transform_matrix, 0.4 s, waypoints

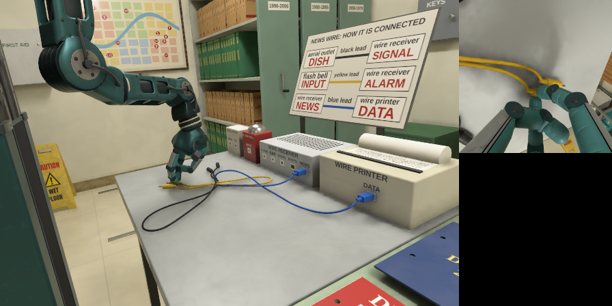R 246 116 19, -32 27 -91, -70 58 41, 17, tips 0 30 106, 9 5 153, -9 5 152. Base. Camera 40 -635 298, 43 86 -27, 88 -47 -8
matrix: -0.639 -0.701 -0.318 0.246 -0.770 0.581 0.265 0.116 -0.001 0.414 -0.910 0.019; gripper: 0.017; thumb: 0.000 0.030 0.106; index: 0.009 0.005 0.153; middle: -0.009 0.005 0.152
base: 0.000 0.000 0.000

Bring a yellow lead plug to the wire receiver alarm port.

matrix: -0.639 -0.701 -0.317 0.256 -0.769 0.581 0.265 0.127 -0.002 0.413 -0.911 0.028; gripper: 0.015; thumb: 0.000 0.029 0.103; index: 0.008 0.004 0.152; middle: -0.008 0.005 0.153
